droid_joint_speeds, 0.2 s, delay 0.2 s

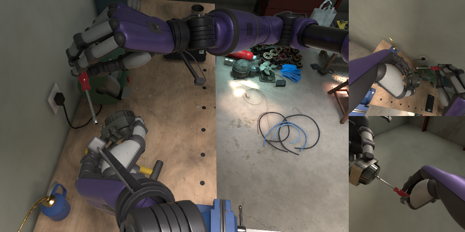R joints 29 56 -23 122 14 -18 35, 842 -332 484, 86 28 -43, 31 38 87, 15, tips 28 58 217, 41 99 219, 12 100 219, -18 75 98, -39 74 88. L joints 65 16 -55 109 53 -78 138, 720 -173 432, 1 -94 -34, -70 -25 67, 70, tips 25 -32 218, 42 -130 219, 10 -126 219, -18 -75 98, -39 -73 89. Torso joints 617. Camera 588 148 981, 2 -58 -81, -100 -8 3

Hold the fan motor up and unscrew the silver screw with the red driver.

[0.63, -0.04, -0.31, -0.02, 0.75, -0.77, -0.52, 1.00, 0.000, 0.000, 0.000, 0.000, 0.000, 0.000, 0.000, 0.000, 0.000, 0.000, 0.000, 0.000, 0.000, 0.000, 0.000, 0.11, -0.09, -0.46, 0.23, -0.96, -0.30, 0.16, 0.67, 0.000, 0.000, 0.000, 0.000, 0.000, 0.000, 0.000, 0.000, 0.000, 0.000, 0.000, 0.000, 0.000, 0.000, 0.000, 0.004]
